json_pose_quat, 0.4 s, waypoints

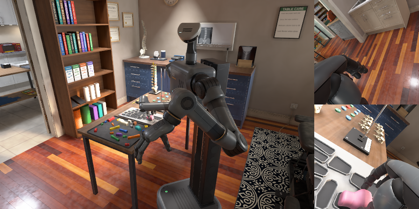R 156 -493 52, -2 -3 -100, -86 -51 4, 19, tips 16 22 123, 26 70 125, 6 45 63, -14 42 57. L 422 455 399, 0 0 -100, -100 0 0, 96, tips 17 13 122, 29 -106 123, 6 -107 125, -18 -107 121. Base. Camera 586 1006 833, -28 -87 -39, -95 31 -1
{"right": {"position": [0.156, -0.493, 0.052], "rotation": [0.020, 0.870, -0.493, -0.001], "gripper": 0.019, "thumb": [0.016, 0.022, 0.123], "index": [0.026, 0.070, 0.125], "middle": [0.006, 0.045, 0.063], "ring": [-0.014, 0.042, 0.057]}, "left": {"position": [0.422, 0.455, 0.399], "rotation": [0.000, -0.708, 0.706, 0.000], "gripper": 0.096, "thumb": [0.017, 0.013, 0.122], "index": [0.029, -0.106, 0.123], "middle": [0.006, -0.107, 0.125], "ring": [-0.018, -0.107, 0.121]}, "base": [0.000, 0.000, 0.000]}

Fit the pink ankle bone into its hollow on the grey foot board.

{"right": {"rotation": [0.014, 0.861, -0.508, -0.001], "gripper": 0.004, "thumb": [0.019, 0.041, 0.118], "index": [0.024, 0.051, 0.120], "ring": [-0.013, 0.043, 0.056]}}
